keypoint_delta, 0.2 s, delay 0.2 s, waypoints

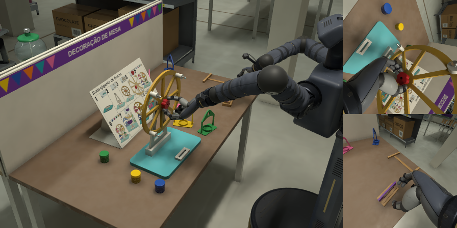R 370 931 1744, -45 89 -11, -3 11 99, 50, tips 15 14 124, 24 79 126, 6 79 125, -10 40 66, -21 39 60. L -11 792 1300, -85 -2 53, 24 -90 35, 36, tips 15 -20 124, 24 -72 125, 6 -71 125, -10 -43 56, -22 -42 51. Base. Camera 1049, 0 54 84, 100 0 0

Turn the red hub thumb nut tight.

R500500500499501505500500496t499500500i500501500m500500500r500500500l500500499 L500500500502487506496513495t500507500i500493500m500492500r500502505l500501504 B500500500
